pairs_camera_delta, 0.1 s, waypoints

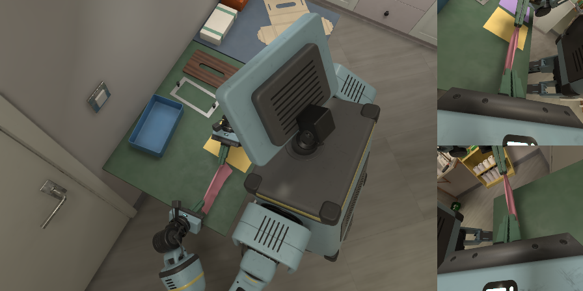R 11 59 1237, -24 95 20, -88 -30 37, 1. L -65 210 1175, 45 -41 79, 89 29 -35, 1. Base. Camera 1302, 3 -36 -93

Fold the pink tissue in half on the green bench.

R: position x=-27 y=-4 z=+24 rotation rx=+0.8 ry=-1.6 rz=+0.4 grip=-1 | L: position x=-27 y=-4 z=+24 rotation rx=+0.9 ry=-1.1 rz=+0.6 grip=-1 | base forward=+0 left=+0 turn_left=+0.0
